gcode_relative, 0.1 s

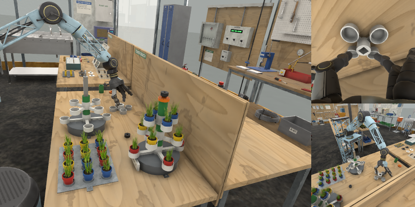R 864 -240 835, 14 -31 -94, 91 41 0, 63, tips 0 -44 176, 30 124 157, 0 42 178, -30 122 159. Camera -15 -1368 1408, 69 62 -37, 69 -72 10

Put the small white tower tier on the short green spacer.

G91 G1 X-0.2 Y0.4 Z-4.8 A0.0 B0.0 C0.0 S62.9
M100 (thumb) 0.0 1.0 0.0
